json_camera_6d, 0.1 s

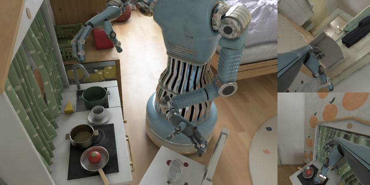R -119 -126 676, 25 94 22, -80 33 -51, 108, tips 16 23 126, 25 155 127, 7 155 127, -11 156 122, -28 156 103. L 187 209 863, -50 57 -65, -87 -33 38, 108, tips 16 -23 126, 25 -155 127, 6 -155 127, -11 -156 122, -28 -156 103. Camera 961, 0 -76 -65
{"right": {"position": [-0.119, -0.126, 0.676], "rotation": [0.552, 0.048, -0.832, -0.796, 0.328, -0.509], "gripper": 0.108, "thumb": [0.016, 0.023, 0.126], "index": [0.025, 0.155, 0.127], "middle": [0.007, 0.155, 0.127], "ring": [-0.011, 0.156, 0.122], "little": [-0.028, 0.156, 0.103]}, "left": {"position": [0.187, 0.209, 0.863], "rotation": [-0.004, -0.755, -0.656, -0.866, -0.325, 0.379], "gripper": 0.108, "thumb": [0.016, -0.023, 0.126], "index": [0.025, -0.155, 0.127], "middle": [0.006, -0.155, 0.127], "ring": [-0.011, -0.156, 0.122], "little": [-0.028, -0.156, 0.103]}}

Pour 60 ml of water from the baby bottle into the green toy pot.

{"right": {"position": [-0.120, -0.125, 0.677], "rotation": [0.551, 0.048, -0.833, -0.796, 0.329, -0.508], "gripper": 0.108, "thumb": [0.016, 0.023, 0.126], "index": [0.025, 0.155, 0.127], "middle": [0.007, 0.155, 0.127], "ring": [-0.011, 0.156, 0.122], "little": [-0.028, 0.156, 0.103]}, "left": {"position": [0.188, 0.209, 0.864], "rotation": [-0.004, -0.754, -0.657, -0.866, -0.325, 0.379], "gripper": 0.108, "thumb": [0.016, -0.027, 0.126], "index": [0.025, -0.150, 0.127], "middle": [0.006, -0.150, 0.127], "ring": [-0.011, -0.151, 0.122], "little": [-0.028, -0.153, 0.105]}}
